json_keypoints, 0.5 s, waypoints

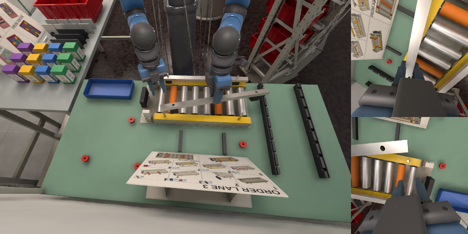R 379 -163 187, 20 3 -98, 18 -98 0, 33. L 454 59 186, 26 -4 -97, -96 -7 -25, 21. Base. Camera 777 -104 730, -44 0 -90, 12 99 -6
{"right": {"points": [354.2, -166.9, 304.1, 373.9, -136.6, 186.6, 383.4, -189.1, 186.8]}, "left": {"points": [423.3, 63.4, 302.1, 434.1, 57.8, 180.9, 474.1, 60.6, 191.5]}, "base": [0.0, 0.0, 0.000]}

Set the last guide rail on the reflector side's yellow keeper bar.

{"right": {"points": [354.8, -167.5, 303.8, 374.4, -137.0, 186.3, 384.0, -189.5, 186.4]}, "left": {"points": [471.7, 8.2, 292.9, 456.9, 11.4, 172.8, 487.4, 5.5, 172.9]}, "base": [-0.1, -0.1, 0.000]}
